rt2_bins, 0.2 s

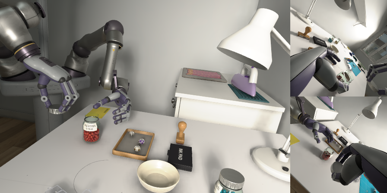R 702 -142 140, 0 0 -100, 64 77 0, 40, tips 17 25 136, 25 80 138, 5 83 137, -14 76 133. L 703 25 92, 30 -94 -17, -95 -32 6, 76, tips 16 -5 137, 27 -97 138, 5 -98 138, -16 -98 134. Camera 1306 -309 374, -73 61 -31, 62 78 9

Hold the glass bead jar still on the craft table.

0 129 133 129 128 128 128 194 128 128 128 128 128 128 128 128 128 128 128 128 130 122 125 128 128 128 71 128 128 128 128 128 128 128 128 128 128 128 128
